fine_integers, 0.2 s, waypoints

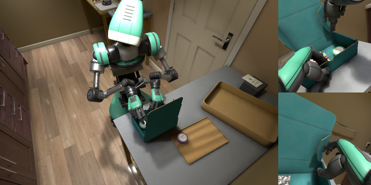R 681 -86 992, 63 19 -75, 77 -28 57, 51, tips 15 14 124, 25 81 126, 6 80 125, -10 40 66, -22 39 60. L 581 2 892, 29 -33 -90, -94 6 -33, 0, tips 17 -40 123, 23 -54 124, 5 -49 123, -10 -44 56, -22 -41 51. Base. Camera 1066 -240 1693, -62 21 -76, 34 94 -2
68127,-8587,99194,21186,17053,9453,5119,1492,1434,12430,2456,8130,12578,637,7976,12541,-1011,4027,6606,-2170,3922,5966,58134,176,89153,-20305,22875,-7129,0,1733,-3988,12254,2333,-5356,12447,527,-4939,12300,-977,-4414,5599,-2152,-4090,5101,0,0,0

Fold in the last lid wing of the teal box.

66379,-7991,102399,21212,17510,9371,5239,1498,1375,12430,2359,8419,12569,640,7961,12537,-1016,4031,6605,-2129,3931,5891,58008,46,88703,-20422,22961,-6999,0,1861,-6417,11100,2033,-4084,11906,515,-3919,11778,-990,-4374,5617,-2113,-4100,5101,0,0,0
